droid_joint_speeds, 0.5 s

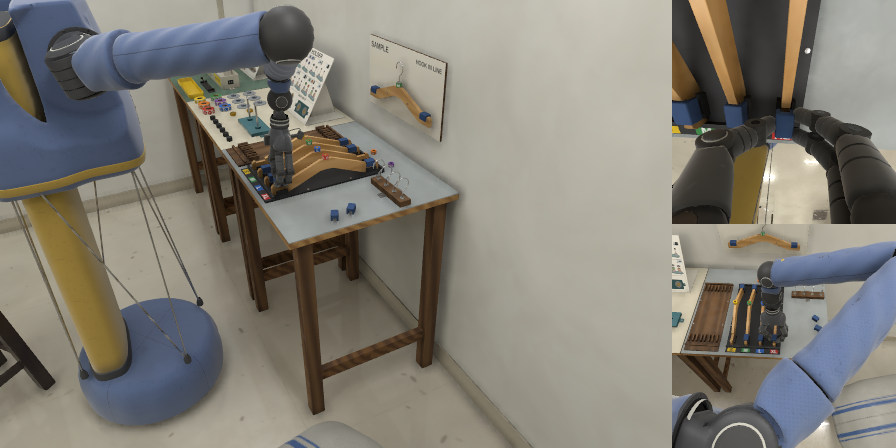R joints 105 43 -122 127 -69 3 -103, 552 -225 881, -12 -2 -99, 5 -100 1, 18, tips 0 -20 176, 15 21 178, -15 20 178. Torso joints 712. Base. Camera 152 -1672 1651, 32 78 -54, 91 -40 -4

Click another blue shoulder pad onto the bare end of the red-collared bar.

[-0.02, 0.01, -0.01, 0.06, 0.02, -0.19, 0.05, 0.98, 0.000, 0.000, 0.000, 0.000, 0.000, 0.000, 0.000, 0.000, 0.000, 0.000, 0.000, 0.000, 0.000]
